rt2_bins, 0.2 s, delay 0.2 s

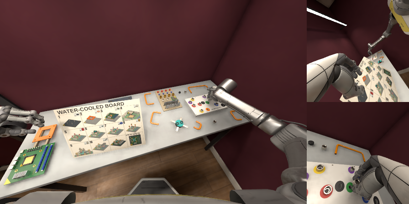R 712 -458 874, 0 0 -100, 94 -34 0, 10, tips 16 35 134, 26 62 136, 6 62 135, -11 47 60. L 329 447 1109, 23 -43 -87, -49 72 -49, 29, tips 15 -28 134, 26 -73 135, 7 -74 135, -11 -44 71. Base. Camera 133 0 1458, 68 -1 -73, -1 -100 0

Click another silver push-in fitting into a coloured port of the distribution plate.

0 128 128 127 128 127 128 255 128 127 129 128 128 128 128 128 128 128 128 128 128 128 128 128 128 128 183 128 128 128 128 128 128 128 128 128 128 128 128 128 128 128
